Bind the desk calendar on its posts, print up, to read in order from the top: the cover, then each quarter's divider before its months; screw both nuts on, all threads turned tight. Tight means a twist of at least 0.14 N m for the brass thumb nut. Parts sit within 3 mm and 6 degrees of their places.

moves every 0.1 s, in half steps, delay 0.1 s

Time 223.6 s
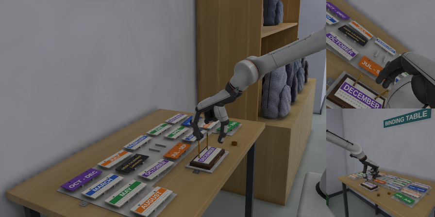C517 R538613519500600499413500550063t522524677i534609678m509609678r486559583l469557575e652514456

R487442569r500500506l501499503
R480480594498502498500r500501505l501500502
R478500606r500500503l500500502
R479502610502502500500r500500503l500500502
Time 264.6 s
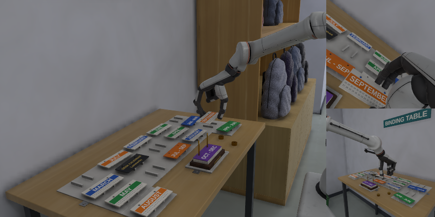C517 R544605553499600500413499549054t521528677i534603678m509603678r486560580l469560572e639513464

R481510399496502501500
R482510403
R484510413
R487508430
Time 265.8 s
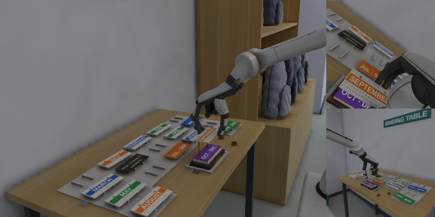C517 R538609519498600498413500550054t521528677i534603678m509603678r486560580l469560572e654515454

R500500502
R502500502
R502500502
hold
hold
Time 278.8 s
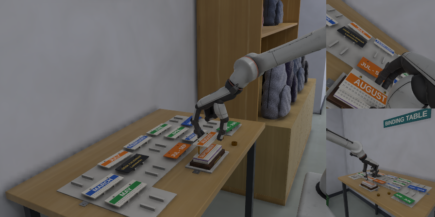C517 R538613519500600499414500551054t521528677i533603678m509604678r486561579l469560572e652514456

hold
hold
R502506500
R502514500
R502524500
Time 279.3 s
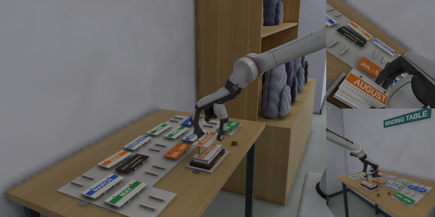C517 R538614519500600499414500551054t521528677i533603678m509604678r486561579l469560572e652514456

R502532500
R502534500
R500528500
R500522500
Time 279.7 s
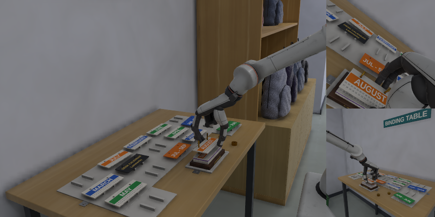C517 R538620519500600499414501551054t521528677i533603678m509604678r486561579l469560572e650514457

R502518500
R502512500
R502508500
hold
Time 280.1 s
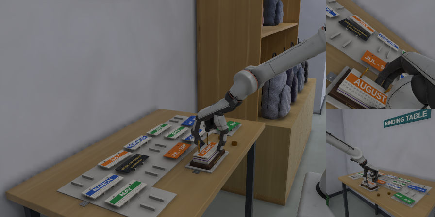C517 R538624519500600499414501551054t521528677i533603678m509604678r486561579l469560572e648513458

hold
hold
R500500500500498500500t500504500i500498500m500498500
Rt500499500i500499500m500499500
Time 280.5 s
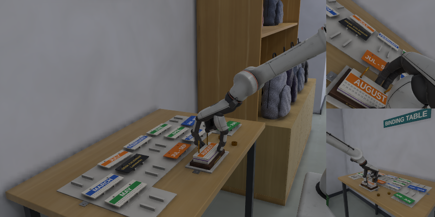C517 R538625519500600499414500551054t521528677i533603678m509604678r486561579l469560572e648513458

Ri500501500m500501500
R502496500t500499500i500502500m500502500
R502486500t500498500i500503500m500503500
R500470500t500497500i500503500m500503500
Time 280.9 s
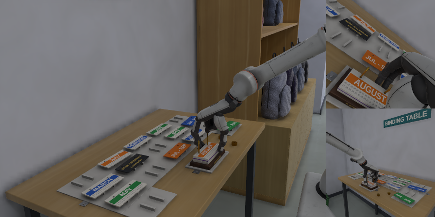C517 R538625519500600499414501551057t521526677i534605678m509605678r486561579l469560572e648513458

R500444500i500503500m500503500r500499502l500499502
R496422499r500498506l501498505
R476416499i500502500m500502500r500495507l501497508
R447430500i500501500r500498508l501498504
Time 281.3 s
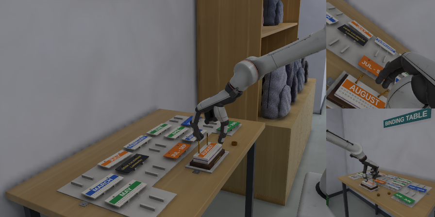C517 R538614519500600499414500551063t521524677i534608678m509608678r486560582l469559574e652514456

R418458501498502500500l501497505
R402488499r500500506l501498504
R394502500500500500500r500500503l501499505
R393506498502500500500r500500503
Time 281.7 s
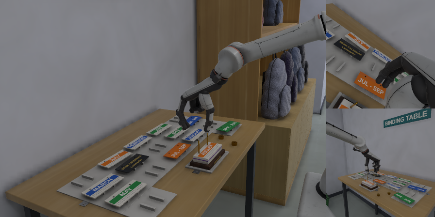C517 R522604519500600498414501552064t521523677i534609678m509609678r486557590l470555581e643513462

R393508498502502502500r500500502
R394512500
R396514500
R394516500
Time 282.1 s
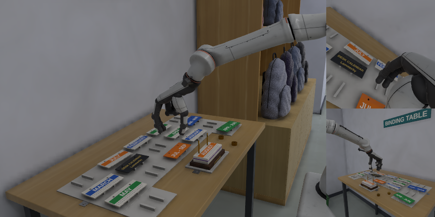C517 R499606518501600499415502552064t521523677i534609678m509609678r486557593l470555584e623514470

R394516500
R394516500501502504500
R396516500
R398516501
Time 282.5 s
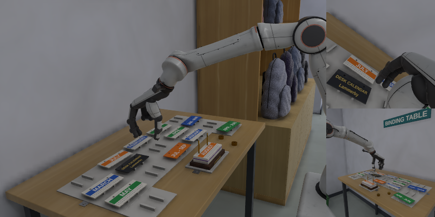C517 R475609517501600499415502553064t521523677i534609678m509609678r486557594l470555584e602522475

R398522501
R404532500502502502500
R426542502
R449548500
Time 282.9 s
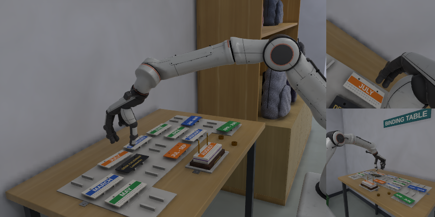C517 R453615516502600499416502554064t521523677i534609678m509609678r486557594l470555584e583535478

R473538501
R491526502
R502512502
hold
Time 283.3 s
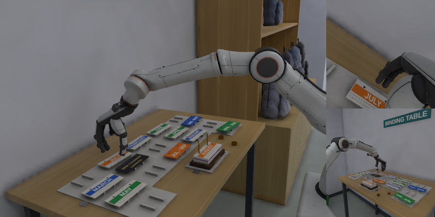C517 R446623516501600500416501554064t521523677i534609678m509609678r486557594l470555584e575541479

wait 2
R502498502
hold
R502502500
R502510500
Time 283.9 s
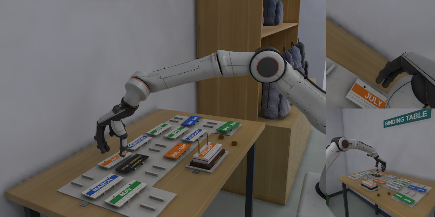C517 R445624516500600500416500554064t521523677i534609678m509609678r486557594l470555584e576541479

R502518500
R502526500
R504524501
R504516501
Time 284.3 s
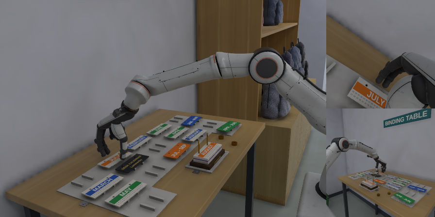C517 R445628516500600500416501554064t521523677i534609678m509609678r486557594l470555584e575542479

R502506502
R497500504
R497498506
hold
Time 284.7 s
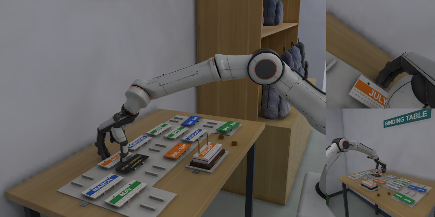C517 R445631517500600500416500554064t521523677i534609678m509609678r486557594l470555584e574543480

hold
R505500497
R507500497
R504502499
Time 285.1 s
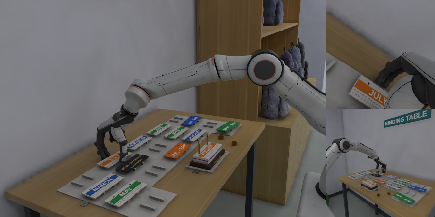C517 R445631517500600500416501554064t521523677i534609678m509609678r486557594l470555584e574543480

R502500500
hold
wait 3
R504496501
hold
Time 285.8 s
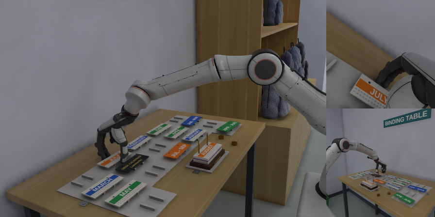C517 R445631517500600500416500554064t521523677i534609678m509609678r486557594l470555584e574543480

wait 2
Rt501504500i500497500m500497500
Rt501506500i500495500m500495500
Ri500495500m500495500
Rt500505500i500495500m500495500
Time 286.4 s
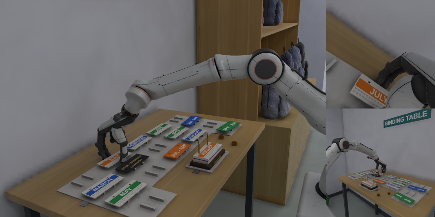C517 R445631517500600500416500554057t521527677i534605678m509606678r486557594l470555584e574543480

Rt500499500i500499500m500495500
Rt500503499i500498499m500499499
Rt500508498i500497499m500498499r500500496l500501497
Rt501510498m500499499l501500496
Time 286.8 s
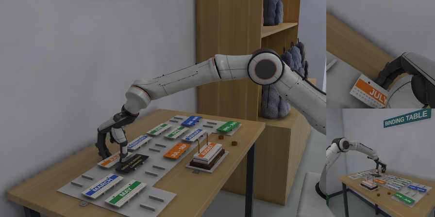C517 R445631517500600500416500554055t521527677i534604678m509603678r486557594l470555584e574543480

R502496500r500500496l501501496
R502486500t501507499i499496499m500497499r500500496l501501496
R504470501r499500496
R514446501r499500496l500501497
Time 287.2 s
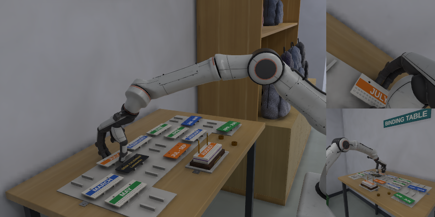C517 R445630517500600500416500554054t522529676i534604678m509604678r486557588l470557579e574543480

R531432500i500496500r500501496l500501497
R560438497
R587458494500498500500r500501496l500501497
R601468493
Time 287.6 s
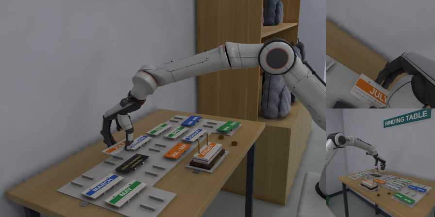C517 R454618516500600500416500554054t522529676i534604678m509604677r486558584l470558576e582535478

R603474493500498498500
R603476493r499502498l500501498
R603478493
R603476493499498496500
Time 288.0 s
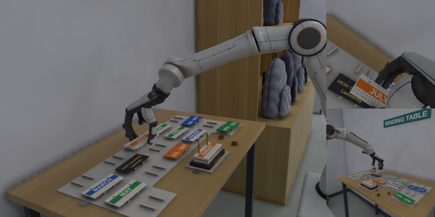C517 R476612515499600501415499553054t522529676i534604678m509604677r486559580l469559573e602522475

R603476493r500502499
R601478493
R605480494498498498500
R603486493
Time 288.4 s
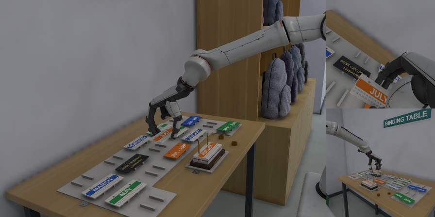C517 R498607514499600501414499552054t522529676i534604678m509604677r486561579l469559572e622515470

R603494493501498496500
R601504493
R599512495499498496500
R589514495
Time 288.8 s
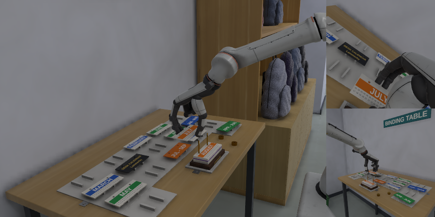C517 R520607514499600501414499551054t522529676i534604678m509604677r486561579l469559572e641513463

R572512498
R547508499
R529506499
R514502501500498498500
